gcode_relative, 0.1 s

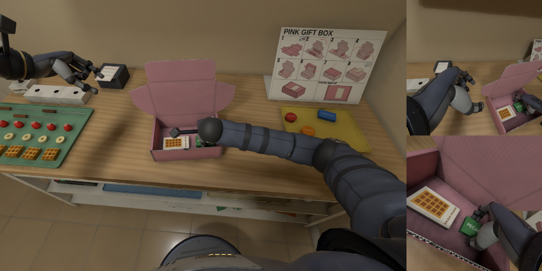R 517 -64 22, -1 0 -100, 100 -5 -1, 47, tips 15 15 125, 24 78 126, 6 78 125, -10 43 56, -22 42 51. L 577 230 283, -4 -65 -76, -100 6 1, 33, tips 15 -14 125, 15 -79 125, 6 -44 75, -10 -40 66, -22 -39 59. Base. Head -8 54. Camera 123 -10 601, 58 -8 -81, -14 -99 0

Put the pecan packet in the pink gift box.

T1 G91 G1 X0.0 Y0.0 Z0.0 A0.0 B0.0 C0.0 S61.6
T1 M100 (ring) 0.0 -0.1 1.7
T1 M100 (little) 0.0 -0.1 1.1
T2 G91 G1 X0.0 Y0.0 Z0.0 A0.0 B0.0 C0.0 S32.6
